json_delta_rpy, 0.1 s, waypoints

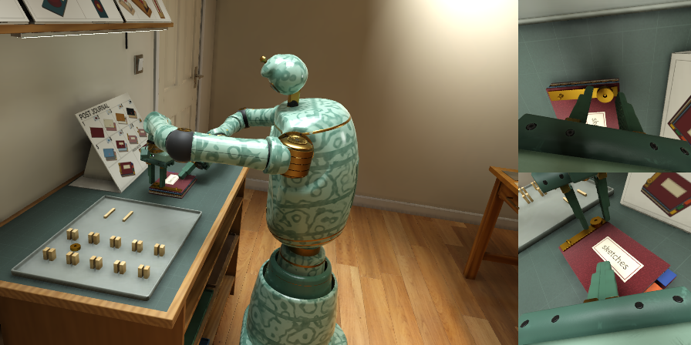R 491 -45 38, 47 68 -56, 82 -57 0, 0. L 555 54 45, 0 -1 -100, 92 -39 0, 37. Base. Camera 162 1331 632, 3 -93 -37, -99 -7 11

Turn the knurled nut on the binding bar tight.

{"right": {"position": {"x": 0.0, "y": -0.2, "z": -8.2}, "rotation": {"roll": -1.0, "pitch": 1.3, "yaw": 0.3}}, "left": {"position": {"x": 1.0, "y": -0.2, "z": -1.1}, "rotation": {"roll": 0.7, "pitch": 0.2, "yaw": 26.0}}, "base": {"forward": 0.0, "left": 0.1, "turn_left": 0.0}}
